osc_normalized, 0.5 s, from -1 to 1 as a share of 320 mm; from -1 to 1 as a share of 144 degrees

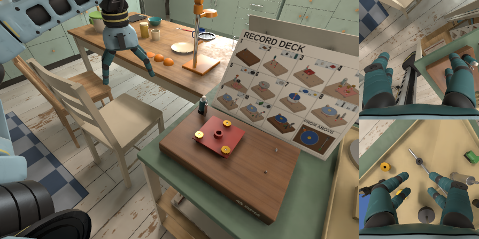R 394 -552 90, -23 -16 -96, -61 79 2, 38, tips 19 -28 131, 19 27 131, -19 26 131, -19 -26 131. L 468 378 215, 0 1 -100, 71 -70 -1, 112, tips 19 66 131, 19 -66 131, -19 -66 131, -19 66 131. Base. Camera 125 36 492, 62 31 -72, 45 -89 0

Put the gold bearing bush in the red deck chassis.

[0.048, -0.264, -0.064, -0.009, 0.013, -0.042, 0.31, 0.000, 0.000, 0.000, 0.000, 0.000, 0.000, 0.000, 0.000, 0.000, 0.000, 0.000, 0.000, 0.001, -0.001, 0.000, 0.000, 0.000, 0.000, -1.00, 0.000, 0.000, 0.000, 0.000, 0.000, 0.000, 0.000, 0.000, 0.000, 0.000, 0.000, 0.000, 0.000, 0.000, 0.000]
